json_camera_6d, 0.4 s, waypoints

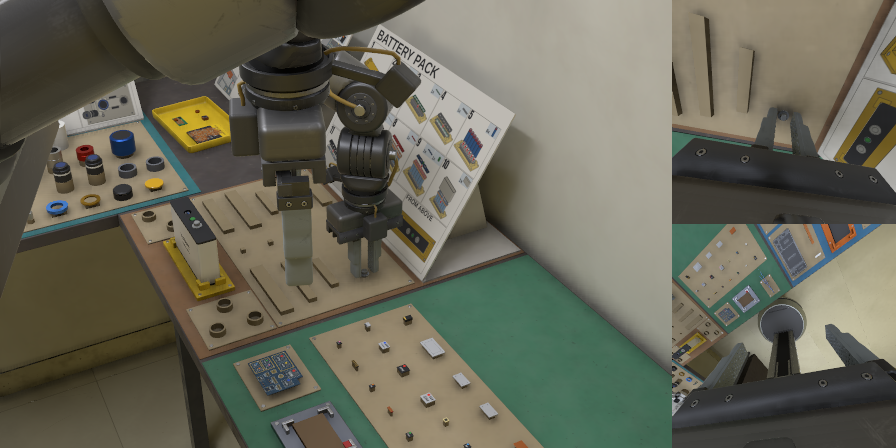R -35 2 740, 1 83 55, 10 55 -83, 110. L 46 67 1435, 2 83 55, 89 -26 37, 20. Base. Camera 868, -1 -83 -55
{"right": {"position": [-0.035, 0.002, 0.740], "rotation": [0.995, -0.067, 0.077, 0.101, 0.549, -0.830], "gripper": 0.110}, "left": {"position": [0.046, 0.067, 1.435], "rotation": [-0.451, -0.487, 0.748, 0.892, -0.262, 0.368], "gripper": 0.020}, "base": [0.000, 0.000, 0.000]}

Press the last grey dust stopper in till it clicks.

{"right": {"position": [-0.035, 0.002, 0.740], "rotation": [0.995, -0.067, 0.077, 0.101, 0.548, -0.830], "gripper": 0.110}, "left": {"position": [0.046, 0.067, 1.435], "rotation": [-0.451, -0.487, 0.748, 0.892, -0.262, 0.368], "gripper": 0.001}, "base": [0.000, 0.000, 0.000]}
